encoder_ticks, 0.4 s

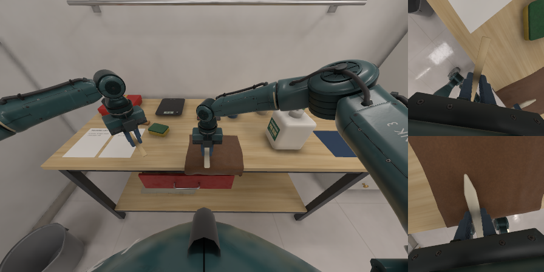R joints 102 6 -122 77 110 -64 63, 495 -12 796, -1 0 -100, 0 -100 0, 21. L joints 88 52 -84 100 90 -96 -90, 468 249 891, -1 0 -100, 66 -76 -1, 15. Torso joints 303. Base. Head 0 42. Camera 113 0 1237, 74 0 -67, 0 -100 0
3204,2121,663,2926,3303,1321,2763,21,3049,2635,1097,3191,3071,961,1021,15,303,0,0,2048,2048,2527

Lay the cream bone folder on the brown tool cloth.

3189,2118,658,2920,3293,1330,2764,16,3035,2587,1094,3151,3053,973,848,10,303,0,0,2048,2046,2527
